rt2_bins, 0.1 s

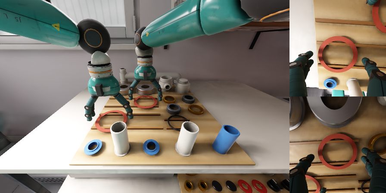R 591 -3 40, -1 -1 -100, 1 -100 1, 120, tips 0 -69 145, 12 68 146, -12 68 146. L 463 122 39, 1 2 -100, 1 -100 -1, 124, tips 0 71 146, 12 -70 147, -12 -70 147. Base. Head 0 30. Camera 198 0 269, 87 0 -50, 0 -100 0

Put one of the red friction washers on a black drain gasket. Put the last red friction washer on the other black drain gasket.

0 128 128 124 128 128 128 13 128 128 128 128 128 128 128 128 128 128 128 124 128 128 128 5 128 128 128 128 128 128 128 128 128 128 128 128 128 128
